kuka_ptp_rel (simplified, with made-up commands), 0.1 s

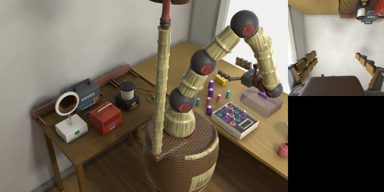R joints 121 19 9 126 57 101 18, 79 -359 1239, 100 6 -7, -7 100 -7, 132. Torso joints 287. Base. Camera -783 827 2221, 61 -45 -65, -58 -81 2

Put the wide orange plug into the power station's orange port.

PTP_REL {A1 -0.08, A2 0.33, A3 0.12, A4 -0.20, A5 0.03, A6 -0.17, A7 -0.17}
